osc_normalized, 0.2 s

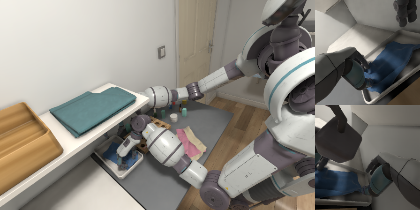R 863 62 111, 23 24 -94, 65 69 34, 54, tips 21 21 153, 30 95 154, 6 95 155. L 716 170 38, 0 0 -100, -56 -83 0, 37, tips 22 -29 153, 30 -87 155, 5 -87 155. Base. Camera 358 603 755, 27 -78 -57, -96 -27 -9

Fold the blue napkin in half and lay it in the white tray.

[0.000, 0.000, 0.000, 0.000, 0.000, 0.000, 0.09, 0.000, 0.000, 0.000, 0.000, 0.000, 0.000, 0.000, 0.000, 0.000, -0.003, -0.012, -0.026, 0.000, 0.000, 0.000, 0.36, 0.000, 0.000, 0.000, 0.000, 0.000, 0.000, 0.000, 0.000, 0.000, 0.000, 0.000, 0.000]
